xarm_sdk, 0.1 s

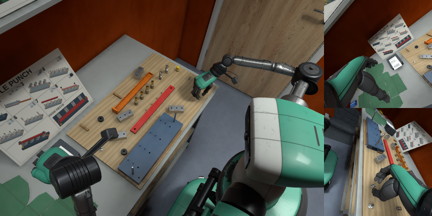R 396 -352 890, 0 0 -100, 51 86 0, 22, tips 15 28 124, 24 65 125, 6 65 125, -10 40 66, -21 39 59. L 491 338 1221, 0 0 -100, -100 0 0, 96, tips 15 12 123, 21 -106 124, 4 -106 125, -13 -107 122, -28 -104 102. Base. Camera 228 393 1813, 25 -50 -83, -83 -55 8
right.set_servo_cartesian([395.9, -351.7, 889.7, 179.7, 0.1, 149.7])
right.set_gripper_position(194)
right.move_thumb(15.2, 27.8, 124.1)
right.move_index(23.6, 64.6, 125.1)
right.move_middle(6.0, 64.7, 125.1)
right.move_ring(-9.7, 39.8, 65.9)
right.move_little(-21.2, 38.9, 59.3)
left.set_servo_cartesian([491.1, 338.4, 1220.8, -180.0, -0.1, -90.1])
left.set_gripper_position(850)
left.move_thumb(15.1, 12.0, 123.1)
left.move_index(21.1, -105.7, 124.2)
left.move_middle(4.0, -106.2, 125.3)
left.move_ring(-12.5, -106.9, 121.5)
left.move_little(-28.1, -104.4, 102.2)
base.move(0.0, 0.0, 0.0)

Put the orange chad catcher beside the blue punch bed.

right.set_servo_cartesian([396.1, -351.7, 879.3, 179.8, 0.1, 149.7])
right.set_gripper_position(199)
right.move_thumb(15.2, 27.7, 125.0)
right.move_index(23.4, 64.6, 125.0)
right.move_middle(6.0, 64.9, 125.0)
right.move_ring(-9.8, 39.9, 66.4)
right.move_little(-21.1, 38.9, 59.1)
left.set_servo_cartesian([491.2, 338.5, 1220.8, -180.0, -0.1, -90.1])
base.move(0.1, 0.1, 0.0)
